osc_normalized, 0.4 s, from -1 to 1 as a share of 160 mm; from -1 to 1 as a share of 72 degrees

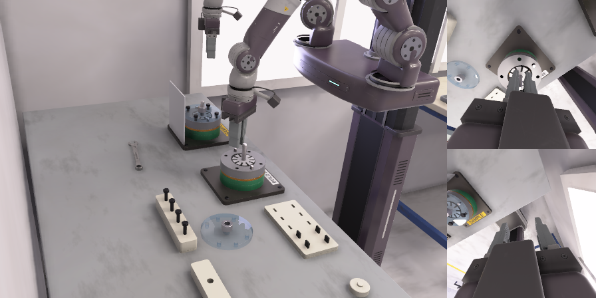R 348 -379 1053, 0 0 -100, -33 -94 0, 56. L 478 121 970, 1 0 -100, -83 -56 -1, 14. Base. Camera 978 1084 1527, -38 -79 -47, -91 41 6

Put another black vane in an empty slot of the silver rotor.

[0.000, 0.000, 0.000, 0.000, 0.000, 0.000, -0.19, -0.046, 0.453, 0.125, 0.005, 0.002, -0.125, 0.71, 0.000, 0.000, 0.000]
